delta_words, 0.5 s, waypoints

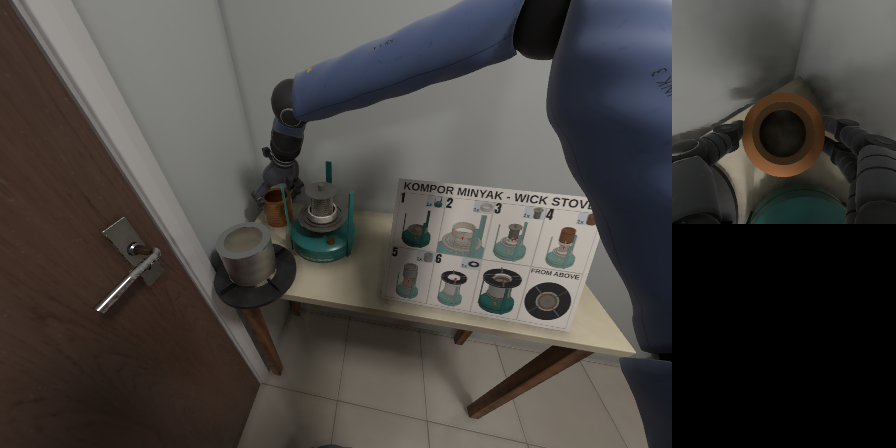R -200 442 658, -31 89 33, 74 1 68, 93, tips 0 -60 176, 15 55 178, -15 57 178. Base. Head 8 40. Camera 535, 0 65 76, 100 0 0

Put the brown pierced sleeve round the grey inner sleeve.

R right 4 up 62 near 3 cw 1 close 17t500535495i500474497m500475497
